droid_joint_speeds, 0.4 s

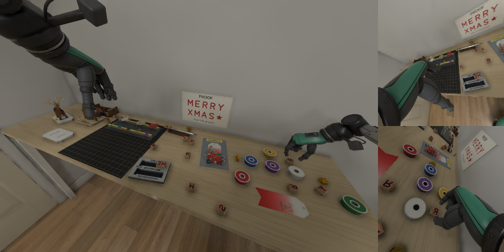R joints 63 69 -52 54 113 -78 -77, 510 -528 53, 1 0 -100, 60 80 0, 22, tips 15 21 124, 15 72 125, 6 44 74, -10 40 66, -21 39 59. L joints 94 49 -47 114 71 -109 51, 470 186 344, 0 0 -100, -100 0 0, 96, tips 15 12 123, 21 -106 124, 4 -106 125, -13 -107 122, -28 -104 102. Torso joints 251. Base. Head -5 26. Camera 144 -8 474, 84 -8 -54, -9 -100 1

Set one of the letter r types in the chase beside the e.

[-0.08, -0.05, 0.01, -0.06, 0.01, 0.08, -0.07, 0.84, 0.000, 0.013, 0.000, 0.000, -0.010, 0.000, 0.000, 0.000, 0.000, 0.000, 0.000, 0.000, 0.000, 0.000, 0.000, 0.00, 0.00, 0.00, 0.00, 0.00, 0.00, 0.00, 0.00, 0.000, 0.000, 0.000, 0.000, 0.000, 0.000, 0.000, 0.000, 0.000, 0.000, 0.000, 0.000, 0.000, 0.000, 0.000, 0.000, 0.000, 0.000, 0.000, 0.00, 0.00]
